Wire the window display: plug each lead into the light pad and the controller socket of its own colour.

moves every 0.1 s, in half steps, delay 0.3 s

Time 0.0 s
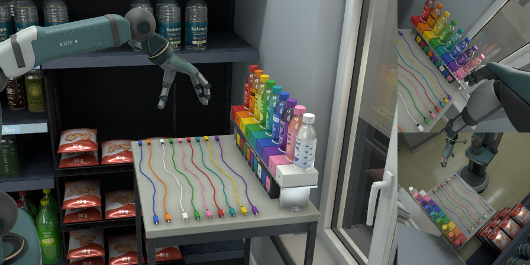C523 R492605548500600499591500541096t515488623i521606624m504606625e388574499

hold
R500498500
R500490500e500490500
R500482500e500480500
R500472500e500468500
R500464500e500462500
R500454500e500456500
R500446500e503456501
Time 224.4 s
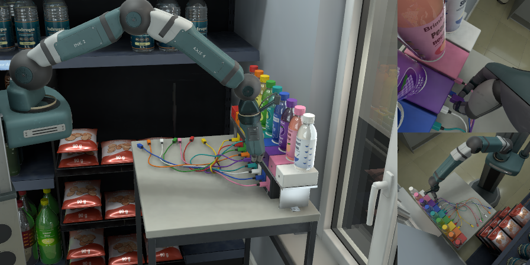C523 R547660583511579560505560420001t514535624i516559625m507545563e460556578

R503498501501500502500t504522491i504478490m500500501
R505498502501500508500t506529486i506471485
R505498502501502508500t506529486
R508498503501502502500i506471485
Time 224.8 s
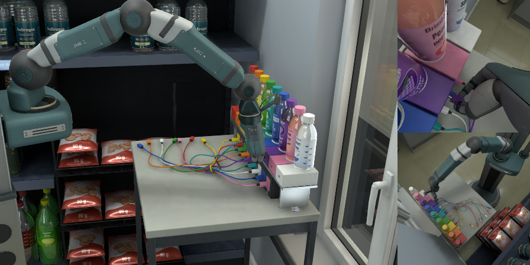C523 R548660583511579560505560420001t514536623i516559625m507545563e461556578

R508498503m500500499
R511496506
R514498507499500498500
R517496508499496494500
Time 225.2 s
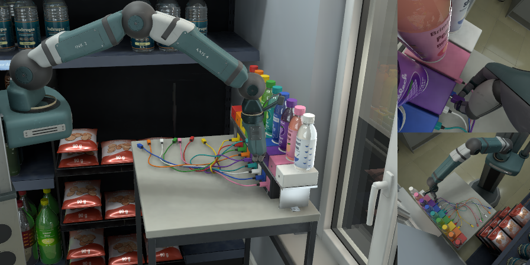C523 R548660583509580560502560420000t513537623i516558625m507545563e462558578

R517496510500496491500
R520496511499496492500
R520496511t509526488i506469484
hold
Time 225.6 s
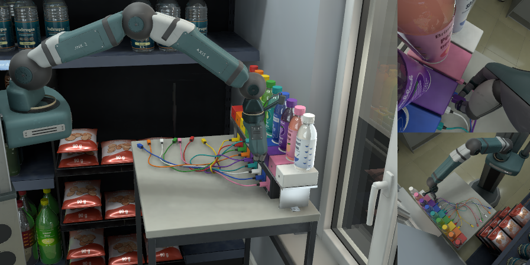C523 R549660584509579560503560420000t512538622i516559625m507545562e462559578

hold
hold
R505498502499500498500t506513495i503484494
R499502498t500499500i500499500
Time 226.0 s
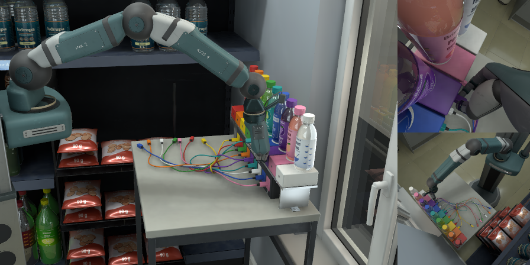C523 R550660584510579560506560420000t511539622i516560625m507545562e462559578

R499502498t500498500i500502500
R500498496499502498500t499496500i499504500
R492484486t500497500i500504500
R478470479499502498500
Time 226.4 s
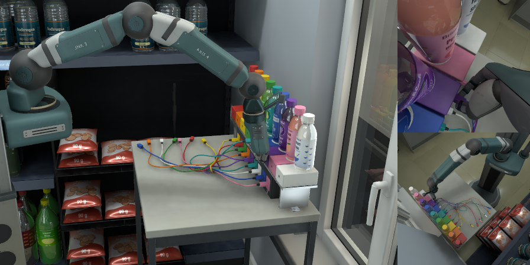C523 R550660584511579560506560420000t511538622i516560625m507545562e462559578

R456466495498494496500t502496501i500501500m500499503
R435472522498484495500t503496501m500499506
R421482548496474491500t503495502i499500500m499500507
R413488560495468489500m499500507
